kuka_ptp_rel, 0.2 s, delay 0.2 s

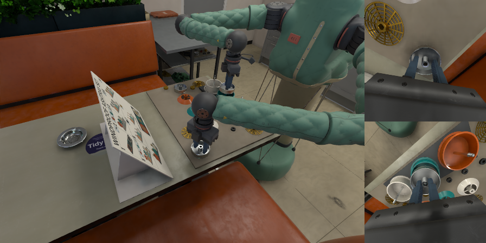R joints 83 40 -82 126 87 -96 115, 595 -71 870, 0 0 -100, 50 87 0, 16. L joints 79 29 -81 80 79 -92 64, 912 113 784, -1 1 -100, -24 97 1, 34. Torso joints 643. Base. Camera 1242 450 1351, -43 -60 -68, -82 57 1

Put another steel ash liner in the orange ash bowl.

R: PTP_REL {A1 -0.56, A2 0.02, A3 -0.37, A4 -0.05, A5 -0.78, A6 0.35, A7 -0.11}
R: GRIP(0.1)
L: GRIP(0.1)
